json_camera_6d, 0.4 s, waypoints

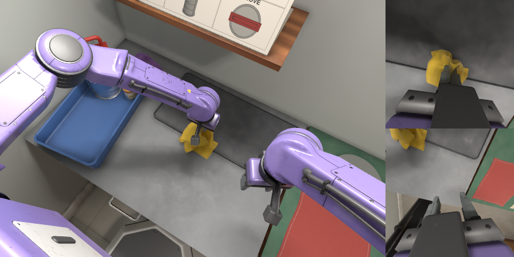R 155 137 557, -4 44 89, 100 7 2, 50. L 40 -8 816, 6 28 96, 89 43 -18, 6. Base. Camera 798, 4 -45 -89
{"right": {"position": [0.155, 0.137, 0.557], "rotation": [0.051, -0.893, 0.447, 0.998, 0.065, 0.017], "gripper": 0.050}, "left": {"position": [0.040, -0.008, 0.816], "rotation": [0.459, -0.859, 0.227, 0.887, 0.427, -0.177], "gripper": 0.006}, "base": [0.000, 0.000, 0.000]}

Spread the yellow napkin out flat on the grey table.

{"right": {"position": [0.155, 0.137, 0.557], "rotation": [0.051, -0.893, 0.447, 0.998, 0.065, 0.017], "gripper": 0.050}, "left": {"position": [0.040, -0.008, 0.816], "rotation": [0.458, -0.859, 0.227, 0.887, 0.426, -0.177], "gripper": 0.004}, "base": [0.000, 0.000, 0.000]}
